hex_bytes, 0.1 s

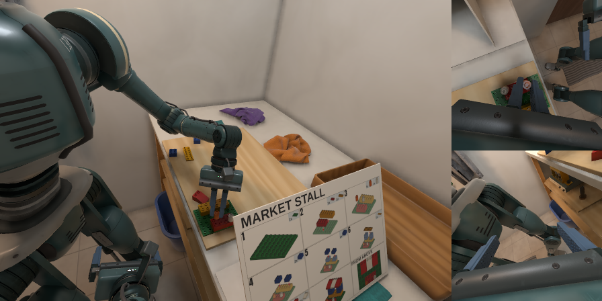R -199 510 282, -42 42 80, 89 35 28, 110. L 14 471 384, -6 90 -43, -99 0 14, 14. Base. Camera 1361, 5 57 82, 100 -8 0

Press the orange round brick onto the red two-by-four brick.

8008008008008008000007F47FC825801813803FF3800800800
